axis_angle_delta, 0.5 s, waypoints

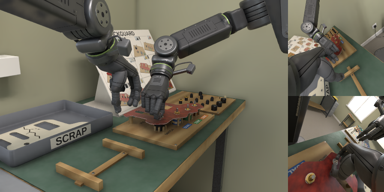R 433 42 30, -4 4 -100, -57 82 6, 7, tips 14 25 90, 15 52 91, 6 36 60, -8 34 54, -18 33 48. L 383 178 108, 0 0 -100, -38 92 0, 40, tips 13 -13 104, 20 -66 105, 6 -65 105, -8 -34 56, -18 -33 50. Base. Camera -68 461 273, 78 -57 -26, -59 -81 1

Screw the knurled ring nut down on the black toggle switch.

right position: 0.1 -0.3 0.0; rotation: 0.03 0.01 -1.00 41.7; gripper: 0.6; thumb: 0.1 0.0 0.0; index: 0.0 0.0 0.0; middle: 0.0 0.0 -0.2; ring: 0.0 0.0 0.0; little: 0.0 0.0 -0.1
left position: 0.0 0.1 0.0; gripper: 3.9; thumb: 0.0 0.0 0.0; index: 0.0 0.1 0.0; middle: 0.0 -0.1 0.0; ring: -0.1 0.0 0.0; little: 0.0 0.0 0.0
base: 0.0 0.0 0.0
